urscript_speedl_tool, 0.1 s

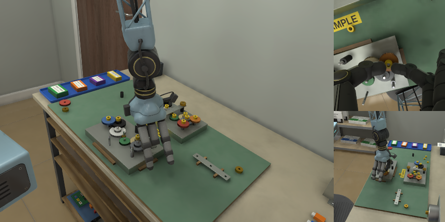R -9 517 626, 10 99 5, 41 1 -91, 8, tips 0 -18 158, 30 106 171, 0 13 160, -30 95 176. Camera 596, 5 54 84, 99 -10 0

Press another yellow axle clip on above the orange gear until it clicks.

speedl(in_tool([0.000, -0.001, -0.004, 0.00, 0.00, 0.00]), a=5)
rq_move(241)
set_thumb([0.000, -0.020, 0.005])
set_index([0.000, 0.000, 0.000])
set_middle([0.000, 0.030, 0.010])
set_ring([0.000, 0.000, 0.000])
